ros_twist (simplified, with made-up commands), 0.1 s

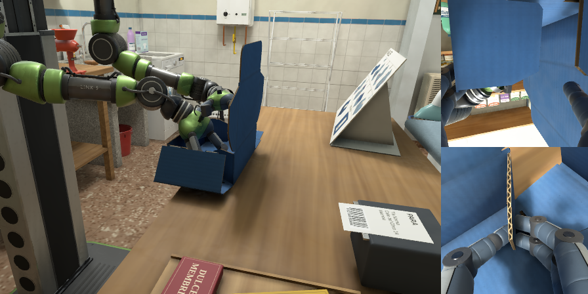R 542 -121 885, 61 -43 -67, -57 -82 1, 0, tips 0 -8 144, 12 6 145, -12 5 146. L 496 70 947, 22 -96 -20, 97 19 15, 113, tips 0 66 146, 12 -66 147, -12 -63 147. Base. Camera 715 -779 1206, -23 90 -37, 97 25 3

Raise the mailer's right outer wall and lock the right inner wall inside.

right_twist: {linear: {x: 0.000, y: 0.000, z: 0.000}, angular: {x: 0.00, y: 0.00, z: 0.00}}
right_gripper: {position: 0.000}
right_thumb: {thumb_x: 0.000, thumb_y: 0.000, thumb_z: 0.000}
right_index: {index_x: 0.000, index_y: 0.000, index_z: 0.000}
right_middle: {middle_x: 0.000, middle_y: 0.000, middle_z: 0.000}
left_twist: {linear: {x: 0.000, y: 0.000, z: 0.000}, angular: {x: 0.00, y: 0.00, z: 0.00}}
left_gripper: {position: 0.111}
left_thumb: {thumb_x: 0.000, thumb_y: 0.000, thumb_z: 0.000}
left_index: {index_x: 0.000, index_y: 0.000, index_z: 0.000}
left_middle: {middle_x: 0.000, middle_y: -0.018, middle_z: -0.007}
cmd_vel: {linear: {x: 0.000, y: 0.000}, angular: {z: 0.00}}
